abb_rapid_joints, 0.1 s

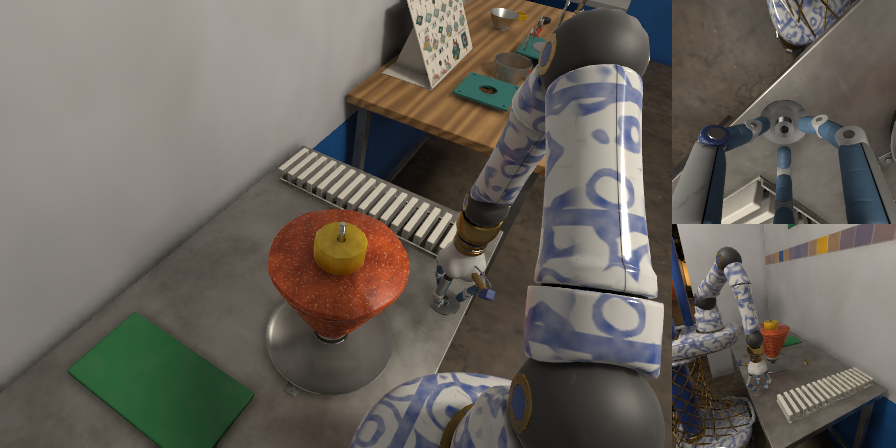R joints 67 52 0 114 2 14 -87, 220 -368 32, 0 1 -100, 95 30 1, 37, tips 0 -27 147, 23 13 147, -23 13 146. Torso joints 591. Base. Camera 182 244 767, 33 -63 -71, -85 -52 7
MoveAbsJ [66.6,52.3,-0.1,113.7,2.2,14.3,-86.6], vmax, fine, tool0;
g_MoveTo 37.3;
Set_thumb [0.0,-26.7,146.8];
Set_index [23.2,13.5,146.6];
Set_middle [-22.9,13.4,146.5];
Set_torso [590.8];
Set_base [0.0,0.0,0.0];

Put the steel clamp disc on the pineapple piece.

MoveAbsJ [66.8,54.1,0.0,113.1,2.1,13.0,-86.5], vmax, fine, tool0;
g_MoveTo 37.5;
Set_index [22.9,13.1,146.6];
Set_middle [-23.3,13.5,146.6];
Set_base [0.0,-0.1,0.0];
